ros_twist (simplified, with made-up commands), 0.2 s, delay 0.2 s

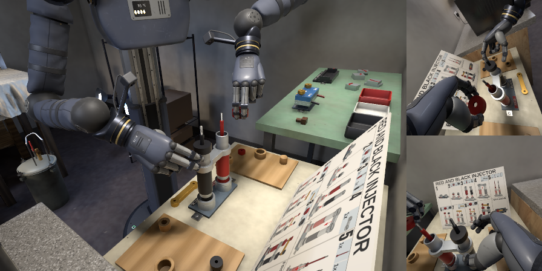R 463 -73 181, -10 75 -66, 99 14 1, 53, tips 15 12 124, 24 81 126, 6 81 125, -10 40 66, -22 39 60. L 426 102 236, 0 0 -100, -79 62 0, 36, tips 14 -21 124, 24 -72 126, 6 -72 125, -10 -42 56, -22 -42 51. Base. Camera 883 -253 475, -78 41 -47, 49 87 -6

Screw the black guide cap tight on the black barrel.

right_twist: {linear: {x: -0.004, y: 0.033, z: -0.081}, angular: {x: 0.04, y: 0.01, z: -0.05}}
right_gripper: {position: 0.054}
right_thumb: {thumb_x: 0.000, thumb_y: 0.000, thumb_z: 0.000}
right_index: {index_x: 0.000, index_y: 0.000, index_z: 0.000}
right_middle: {middle_x: 0.000, middle_y: 0.000, middle_z: 0.000}
right_ring: {ring_x: 0.000, ring_y: 0.000, ring_z: 0.000}
right_little: {little_x: 0.000, little_y: 0.000, little_z: 0.000}
left_twist: {linear: {x: 0.003, y: -0.027, z: 0.059}, angular: {x: -0.03, y: 0.00, z: -0.26}}
left_gripper: {position: 0.021}
left_thumb: {thumb_x: 0.000, thumb_y: 0.000, thumb_z: 0.000}
left_index: {index_x: 0.000, index_y: 0.000, index_z: 0.000}
left_middle: {middle_x: 0.000, middle_y: 0.000, middle_z: 0.000}
left_ring: {ring_x: 0.000, ring_y: 0.000, ring_z: 0.000}
left_little: {little_x: 0.000, little_y: 0.000, little_z: 0.000}
cmd_vel: {linear: {x: 0.000, y: 0.000}, angular: {z: 0.00}}
